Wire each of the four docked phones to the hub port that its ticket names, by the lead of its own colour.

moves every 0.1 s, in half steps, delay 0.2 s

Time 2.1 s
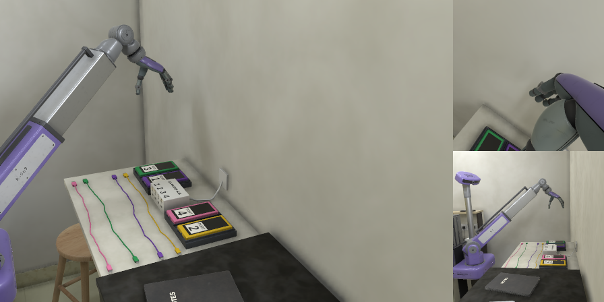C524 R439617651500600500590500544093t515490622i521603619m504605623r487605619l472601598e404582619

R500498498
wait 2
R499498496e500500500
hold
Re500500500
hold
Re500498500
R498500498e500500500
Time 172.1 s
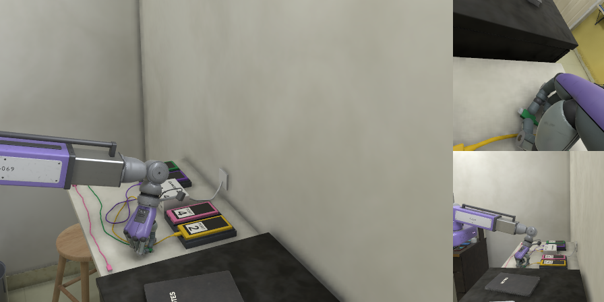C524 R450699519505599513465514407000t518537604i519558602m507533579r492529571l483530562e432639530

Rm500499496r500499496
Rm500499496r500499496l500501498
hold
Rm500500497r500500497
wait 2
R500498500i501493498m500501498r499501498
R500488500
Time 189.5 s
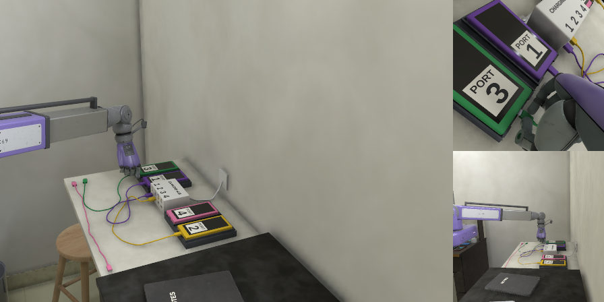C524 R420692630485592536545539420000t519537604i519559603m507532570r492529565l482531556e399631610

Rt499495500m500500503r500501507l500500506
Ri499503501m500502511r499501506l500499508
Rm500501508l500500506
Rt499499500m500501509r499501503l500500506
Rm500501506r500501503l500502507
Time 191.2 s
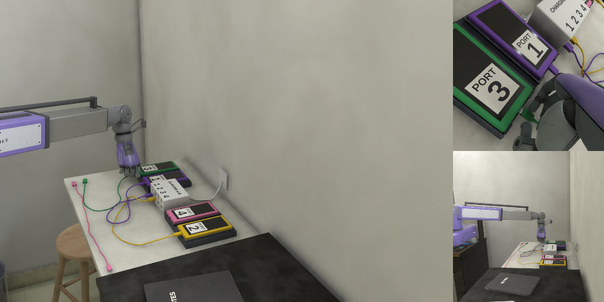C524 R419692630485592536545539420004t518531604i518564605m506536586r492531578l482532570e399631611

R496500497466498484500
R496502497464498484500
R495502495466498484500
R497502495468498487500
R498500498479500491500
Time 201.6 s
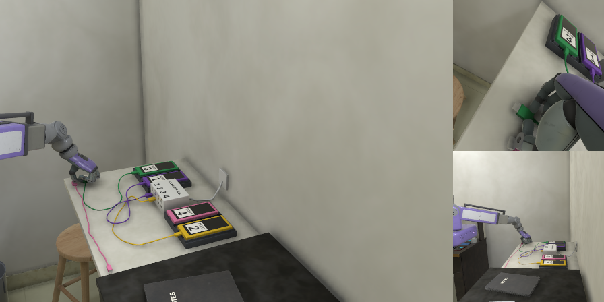C524 R378699619485599496595515528000t517535602i519561602m507535583r492531576l483531567e354638587

Rm500499496r500499496l501499496
R500524498m500499496r500499496l501499496
Rm500499496r500499496
Rm500499496r500499496l500500498
Rm500499496r500499496
hold
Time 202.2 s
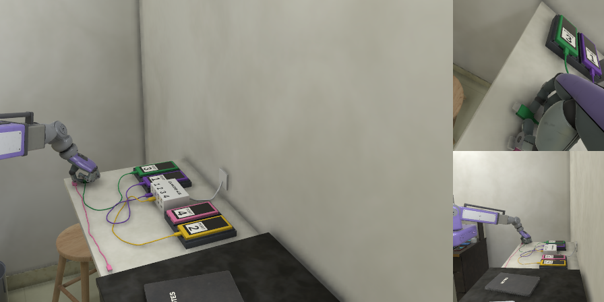C524 R378699619485599496595515528000t518535602i519561602m507532577r492529570l484530561e354638587

Rm500500497r500500496l500501499
hold
hold
Rm500501498r500500497l501501499
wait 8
R500512498
R500498498t501509495i502490496r499501499l500500501
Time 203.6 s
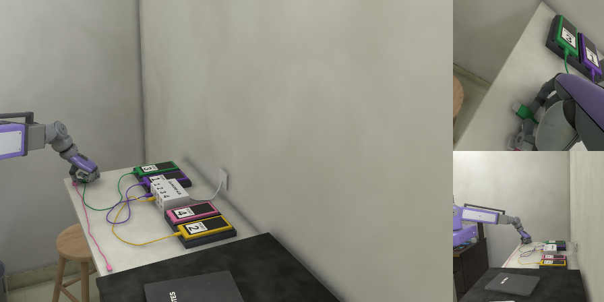C524 R378699619485599496595515528000t518535603i519561602m507533570r492528564l483531556e354638587

R500486498t501510494i502489495
R502472498
R509460497500502498500t501514492i502486493
R517454497500506498500
R533464493502514500500
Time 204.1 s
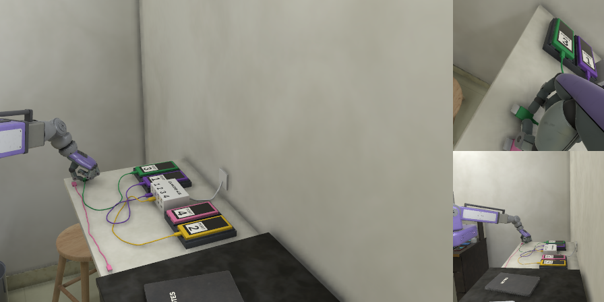C524 R378695619486599496595515528000t518535604i519560602m507533570r492529564l483531556e353636586

R551478486502524500500
R564488478502532500500t502515489
R567492472502536500500
R566494464502540500500
R562494455502540498500
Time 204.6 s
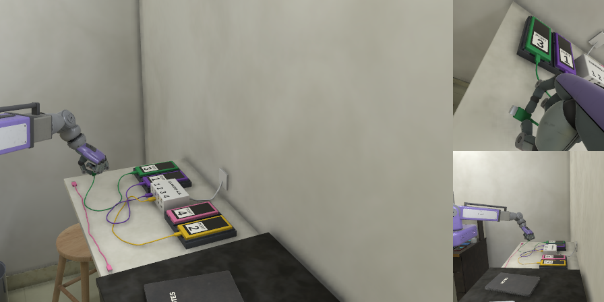C524 R389688616485599500598515510000t517535605i523558603m507533570r492529564l483531556e360630586

R556496450500538498500
R553496450500538498500
R553496448500538500500
R553496448500538500500
R551498447500540498500
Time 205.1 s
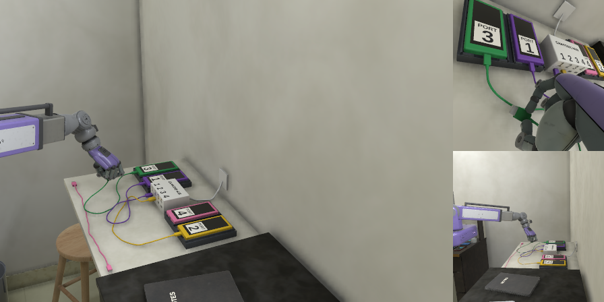C524 R405687605487599506596514476000t517535605i523559603m507533570r492529564l483531556e372629583

R551500447500540498500t503515489i499488493
R551500445500540498500
R549500445500538500500
R547502447498538500500t502516488i502489494
R547506445498538500500
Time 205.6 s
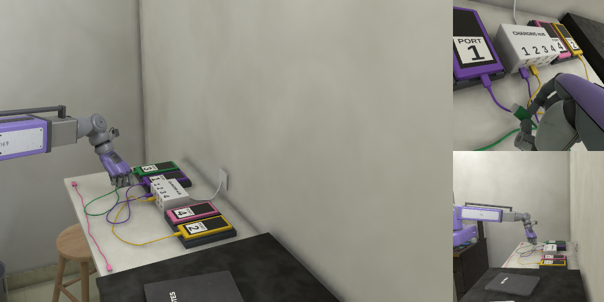C524 R418687592490599511582514445000t519535606i519558603m507533570r492529564l483531556e384629578

R547508447498538498500
R547508445498538498500
R545506448498538500500
R542508452500536500500
R538510464500528500500
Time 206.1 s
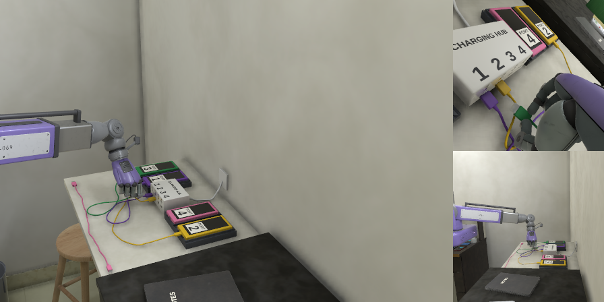C524 R430689579495599513559514420000t519535606i519559603m507533570r492529564l483531556e397631573

R536512477498518500500
R533516493498510500500
R528516504
R515510504
R506502501
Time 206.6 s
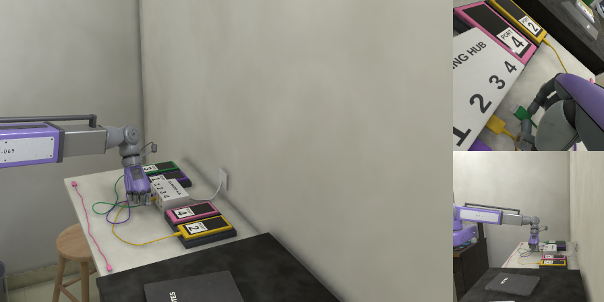C524 R440693573497599513543513411000t519535606i519559603m507533570r492529564l483531556e408634571

hold
hold
hold
hold
hold
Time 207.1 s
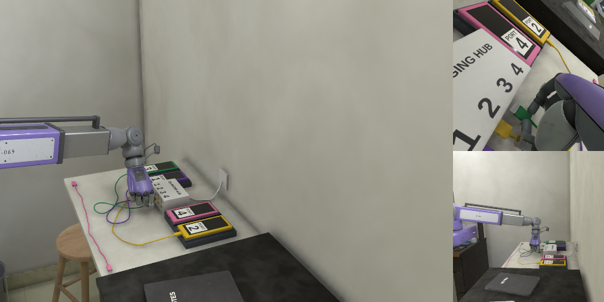C524 R441693574497599513543513411000t519535606i519559603m507533570r492529564l483531556e410635572

hold
Rt501516487i502490495
R495498495502500502500t501514488i501491496
R481496489503504507500t501513489i501493497
R469494479504508515500t501512490
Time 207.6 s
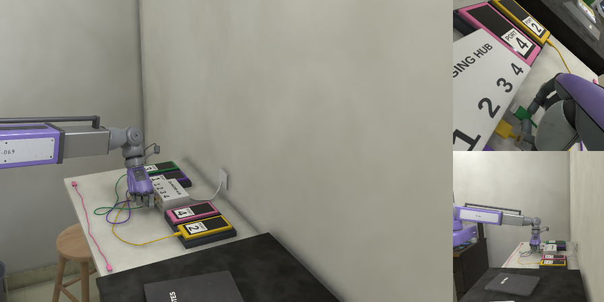C524 R441693574497599513543513411000t519535605i520559603m507533570r492529564l483531556e410635572

R458492471505510521500t501511491i501493497
R457494467506512527500t501510491i501493497
R463498468506514529500t501510492
R472502471506514525500t500509493
R483506479505510519500t500507496
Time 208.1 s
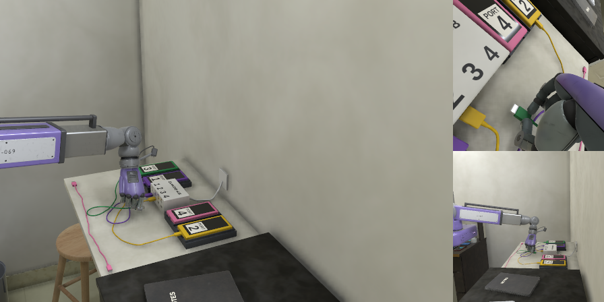C524 R432692568482597518533523408000t519536603i518560605m507533570r492529564l483531556e410632567

R488510486502506512500t500505497i502491494
R495516493501504506500
R499516496t499503499i501494496r500500499
R501508496500500500500t500501500i500499500r500500499
R500502498t500499500i499502501r499500500
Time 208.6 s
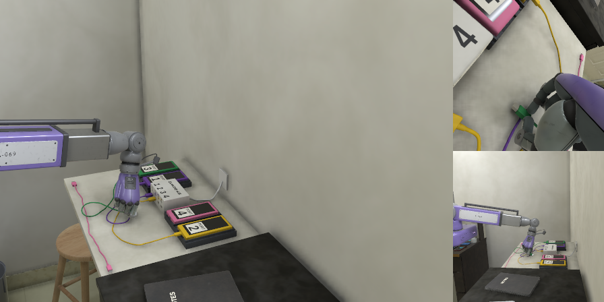C524 R428695565472593522523529407000t519538601i518561606m507533570r492529564l483531556e414634562

Rt501498501r499500500
Rt500497501i499504502r500500499
Rr500500499
Rt500495502i499505501
Rt499493502i499506500m500501507r500500504l500500502
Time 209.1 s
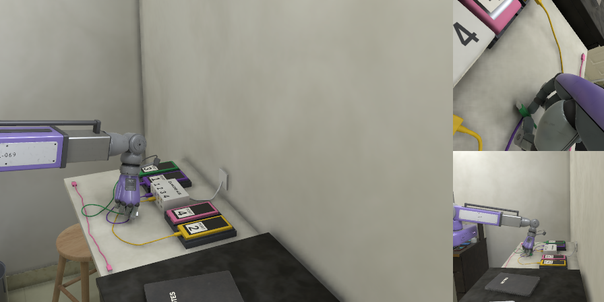C524 R428696565472594522523529407000t519536601i518562606m507533570r492529565l483531556e414635562

Ri499506499m500501511r500499506l500500509
Rt499497501m500502512r500501509l500499509
Rt499499501i500503499m500501507l500501507
Ri500501499m499501505l500501503
Ri500500499m499501503r500501503l500501502
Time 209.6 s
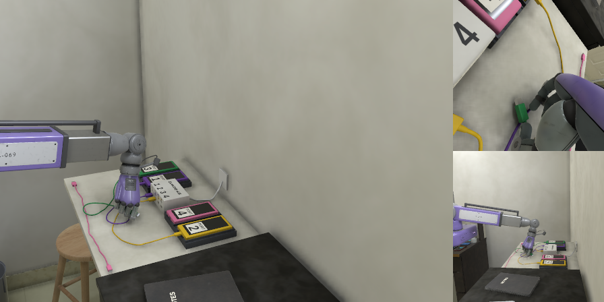C524 R428696565472594522523529407006t518529603i517568605m507534581r492529572l482530564e414635562

Ri500498500m500501503r500501503l500501502
Ri500497500m500501502l500501502
Rm500501502r499501502l500501504
R498496498m500502502
R498486498500500498500
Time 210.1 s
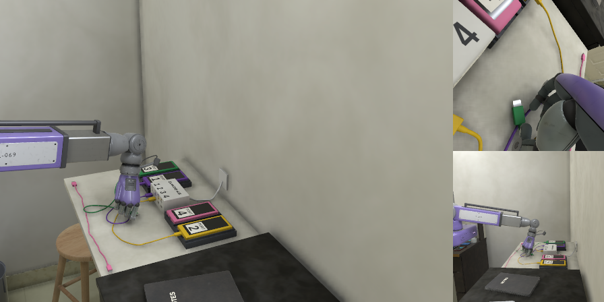C524 R428696565472594522523529407007t517529604i518567605m506535585r492531577l482532567e414635562

R496478497497502493500m500501501
R492480497494506487500
R488488498491510480500t500502500i500498500
R486492498488512476500t500501500i500499500
R486494498484514473500t501504499i501496499m500499498r500499497l501500499
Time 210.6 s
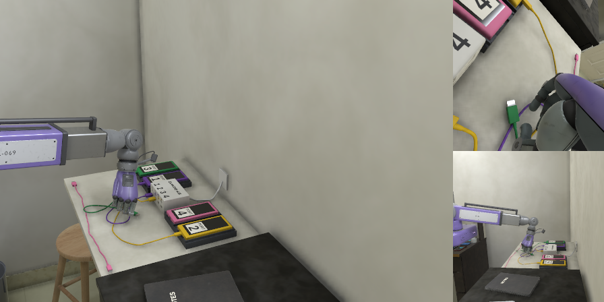C524 R427693565479596520522525406007t517529604i518566605m506536587r491531578l482532570e411632562

R486496496484514475500t500501500i500498500m499500500r500500499l500500501
R488498496485512479500i500498499m499500500
R492498497488510484500t500498500i500500501m500500501
R494500499494506489500t500499500i500499500
Rt501503498i501496498m501500498r500499498l501500499
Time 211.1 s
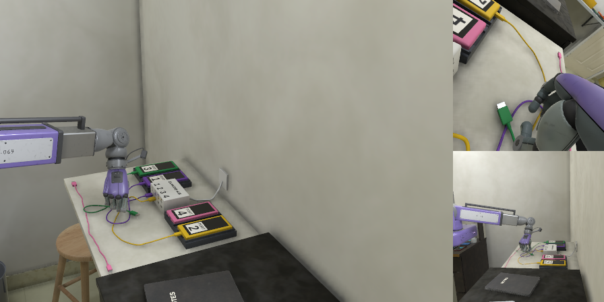C524 R425692564501600508515508401003t518532604i518563604m506536586r491531578l482532570e401634567

Rt500500501i500500499m500501500r501500500l501500501
R500498498t500501500i500501500r501500500
Rt499500501r500500501
Ri500500501m500500501
R500498498500506500500t500501500i500499500r499500499
R502500500498514500500t500503499i500496499m500499498r500500497l500500499
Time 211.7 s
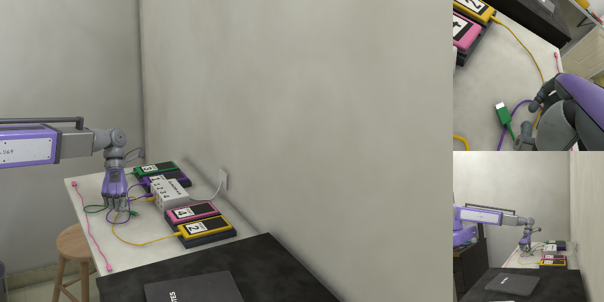C524 R425692564505600506513506401002t518532604i518563604m506537586r492531579l482532571e399635569

R503500505498526502500t500501500i500499500m500499500r500500499l500501500
R505502507500534502500
R505502509500538502500m500500501
R505502509500540502500
R507500509500542502500
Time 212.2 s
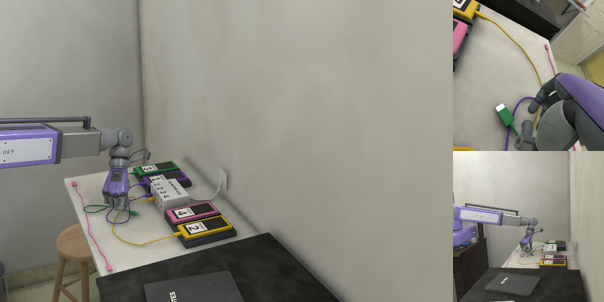C524 R425693565505600504494505400000t517534604i519561604m506536587r491531578l482532570e404636572

R507500509500542500500
R505502509500540500500
R505504507500540502500
R505506507500536502500
R505510507500528502500
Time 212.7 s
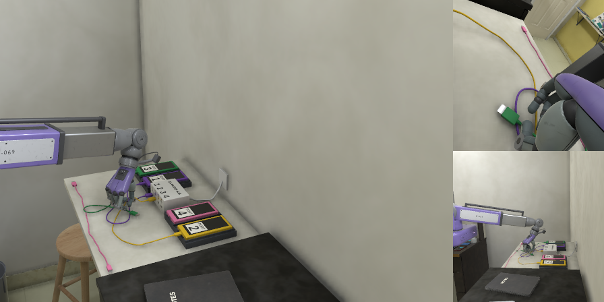C524 R426693568506600502459504409000t517534604i519561604m506536587r491531578l482532570e414637576

R502516502502516502500
R500522498502508500500
R499516496
R500506498500500500500
hold
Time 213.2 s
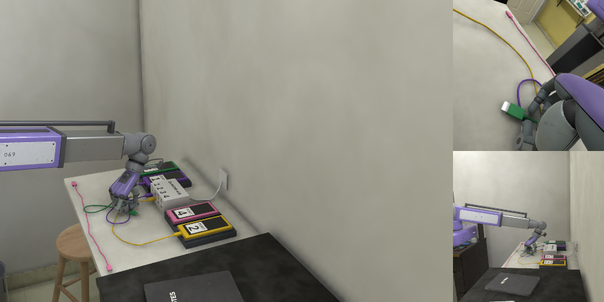C524 R427698569505600501443504418000t517534604i519561604m506536587r491531578l482532570e420640576

R500498498t500503500i500497499
Rt500505500i500495499
hold
Ri501496499
Rt500502500i501496499
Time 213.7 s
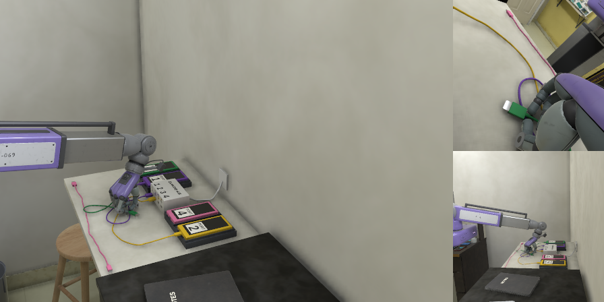C524 R427698569505600501443503418000t517537604i519558604m506536587r491531578l482532570e420641576

Ri501496499
Rt500502500i500496499
Rt500501500i499500500
Rt500502498i500497498m500500499r500500499l501500500
Rt501504497i501496497m500499496r500499496l501499497
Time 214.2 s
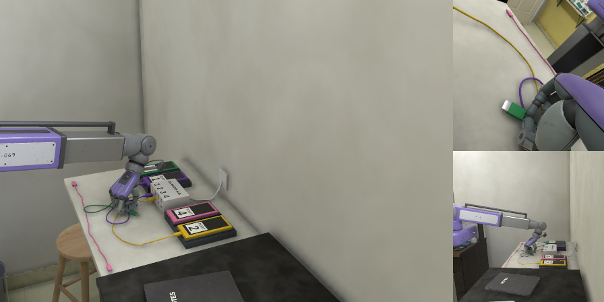C524 R427698569505600501443504418000t517539604i520554603m506536587r491531578l482532570e420641576

Rt501503498i501496498m500498496l502499496
Rm500498496r500499496
Rt500503498m500498496r500499496l502499496
Rt500504498i500497498m500498496r500499496l501499496
Rm500499496r500499496
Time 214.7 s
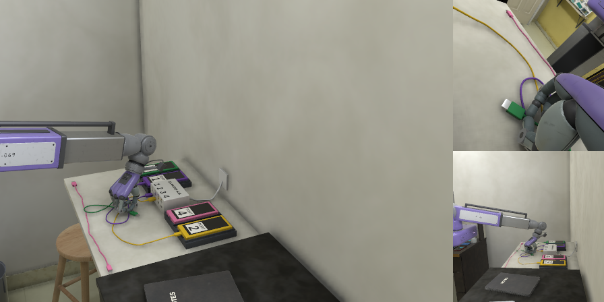C524 R427698569505600501443504418000t518540604i520552602m506534582r492530575l483531566e420641576

Rm500499496r500499496l501500497
Ri501496498m500499496r500499496l501500497
Rm500499496r500499496
Rt501505497m500499496r500499496l500500498
Rr500500496l500500498
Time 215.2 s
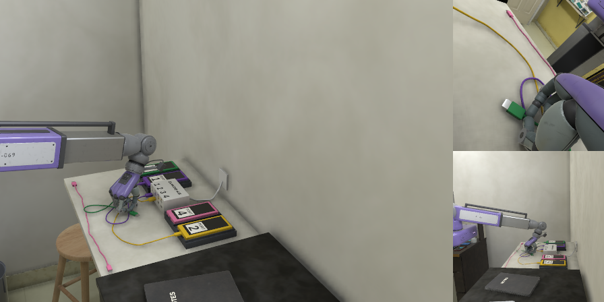C524 R427698569505600501443504418000t517540604i520552602m507532576r492529569l483530561e420641576

Rm500500497r500500496
Ri500496497
Rt500503498i500498498m500501501r500500501l500501501
Rt500497499i499506501m500501504r499501506l500502505
Rt499491500i498513503m500503511l500501507
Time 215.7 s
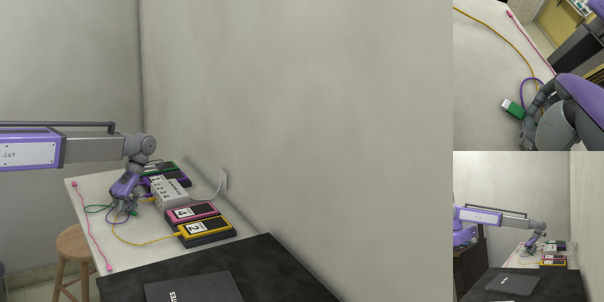C524 R427698569505600501443504418000t518540604i520552602m507532572r492528566l483530558e420641576

Rt500490501i498514503m500502509r499503510l500501511
Rt500492502
Rt500496501m500501503r500502504
Rm500501503r500500501
Rl500501502
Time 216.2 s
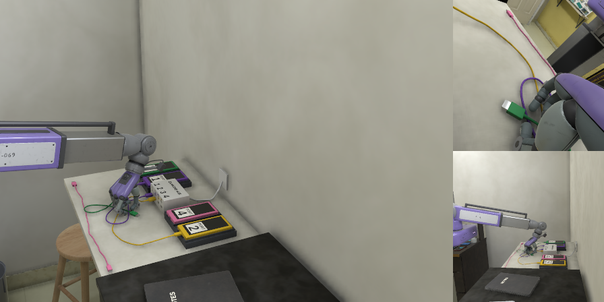C524 R427698569505600501443504418005t517530604i518566605m507534582r491531577l482532569e420641576

Rm499501503
Rm499501503
hold
Rm500501501
R505490495
R511482492
R520482487500498500500
R525490484500496500500
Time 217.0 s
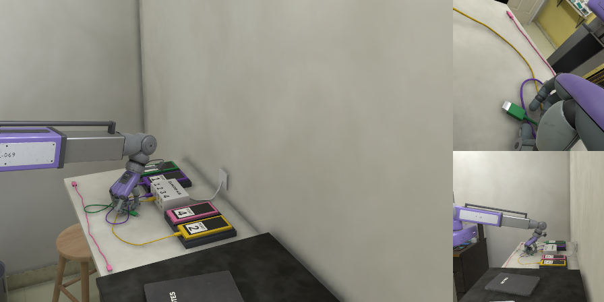C524 R428697569505600501443504418007t517529605i518567605m506536587r491531579l482532570e421641576

R520496487
hold
hold
hold
hold
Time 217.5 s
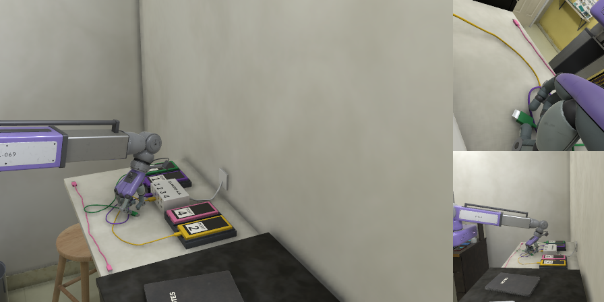C524 R432695567505600501445503417007t517529605i518567605m506536587r491531579l482532570e424639575

R503506494500502500500
R503514494500504500500
R496514497
R489508504
R483502507
R481500507
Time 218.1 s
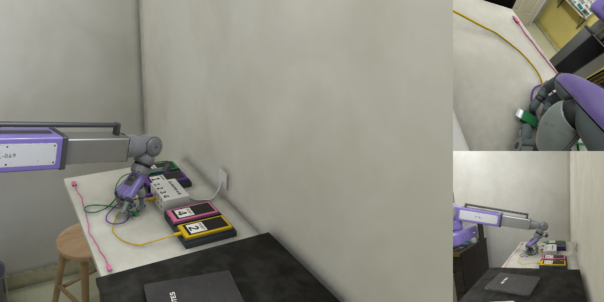C524 R432698567505600501443503418007t517529605i518567605m506536587r491531579l482532570e425641574

R481498507
R482498509
R489498506i499500501
hold
hold
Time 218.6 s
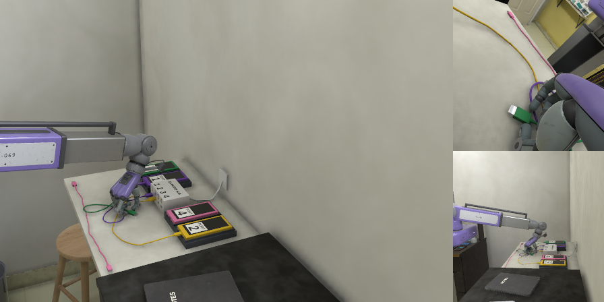C524 R428698569505600501443503418007t517529605i518566605m506536587r491531579l482532570e421641576

hold
R496500499
R493500503
R491500505
R493500503
R496500501
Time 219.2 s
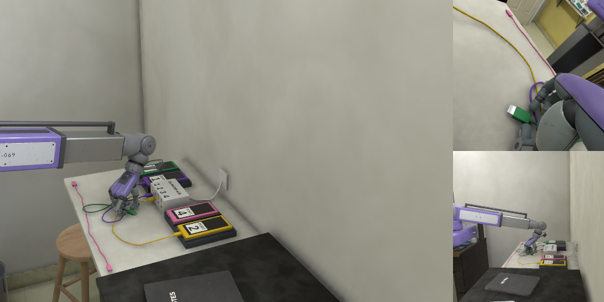C524 R427698570505600501443503418007t517529605i518566605m506536587r491531579l482532570e420641577

hold
Rt500504500i500497500
R498500500t500502499i500498500r500500499
Rt501505498i501496498m500499497r500499497l500500498
Rt500501500i500498500m500501500r500500499l500500501
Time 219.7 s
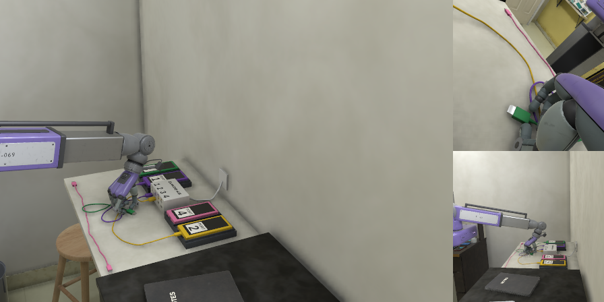C524 R426698570505600501443503418006t517529605i518566605m506536587r491531579l482532570e419641577

Rt500500499i500498499m500501500l500500501
Rt500503499i500496499m500499498r500500497l501500499
Rt501507497i502492496m500498496r500499496l502499496
Rm500498496
Rt501507498i501493497m500498496r500499496l502499496
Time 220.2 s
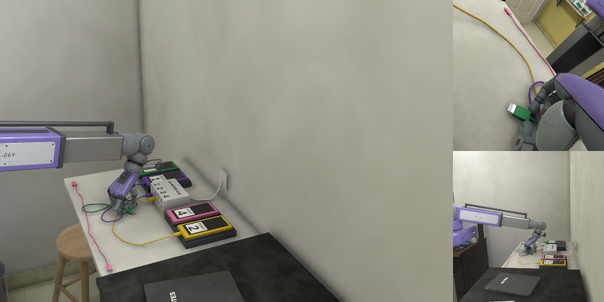C524 R426698571505600501443503418000t517533603i518562604m506536585r491531577l482532569e419641578

R498498498t500505498i500495498m500499496r500499496l501499496
R498498500t500503499i500497499m500499496r500499496
R498498500t500502499i500498499m500499496r500499496l501500497
R498498500t500501499i500498499m500499496r500499496
Rt500500499i500498499m500500498r500500497l500501500
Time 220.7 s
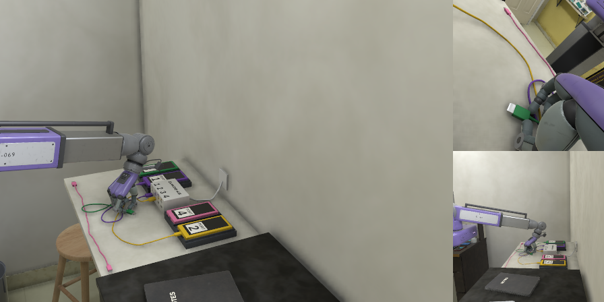C524 R426698571505600501443503418000t518534604i519561604m506534579r492530572l483530562e419641578

Ri500498499m500500501r500501499l500501502
Rm500501504r500501501l500501504
Rt500501500i500498500m500501505r500501502l500500505
Rm500501503r500500502l500500502
Rt499500500i500499500m500501503r500500502l500500502
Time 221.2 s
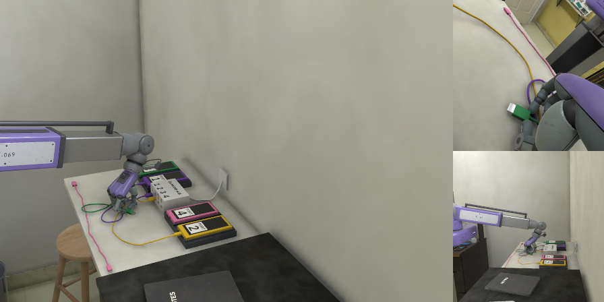C524 R425698571505600501443503418000t518534604i518561604m507533578r492530571l483531563e419641578

Rt500499500i500501500m500501503r500501503l500501504
Rt500498500i500502500m500501503l499501504
Rt500498500i500502500m500501503r500501503l499501504
Rt500498500i500502500m500501503r500500502
Rt500499500m500501503l500501502
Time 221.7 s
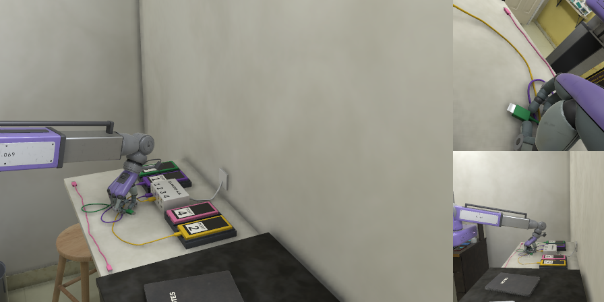C524 R425698571505600501443503418001t517532604i518563605m507535583r492531576l482532567e419641578

Ri499502500l500501502
R498498498500498500500
R498498498500490500500
R496498497500482500500
R496498497500476500500i500499500
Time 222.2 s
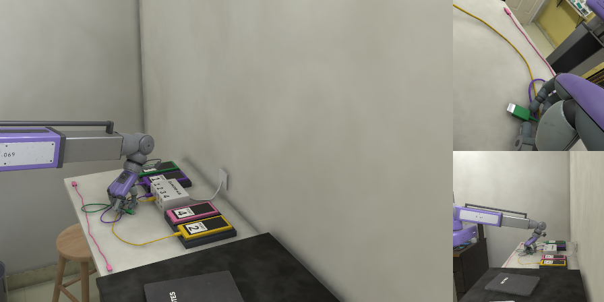C524 R425698571505600501444503417004t518531604i518565605m507536586r492531578l482533570e419641578

R496498499502476500500
R498498500502476500500
R498498498500478500500
R498500498500484498500
R498502498
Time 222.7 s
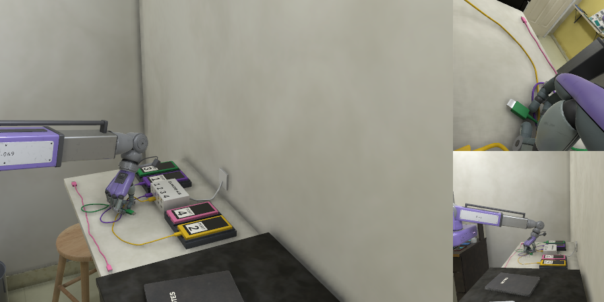C524 R425698571504600502462504408004t518531604i518564605m507536586r492531578l481533570e414641579

R498504498
R500506498
Rt500503500i500497500
Rt500505500i500497501
hold
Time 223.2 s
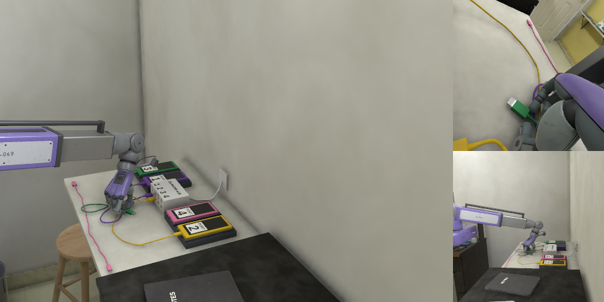C524 R424699571505600502467504406003t518531604i518564603m507536586r492531578l481533570e411641579

R500504500i500497501
Rt500499500i500499501
Rt500501499i500498500
Rt501504497i501495498m500499496r500499496l501499497
Rt501508496i501493497m500498496l502499496
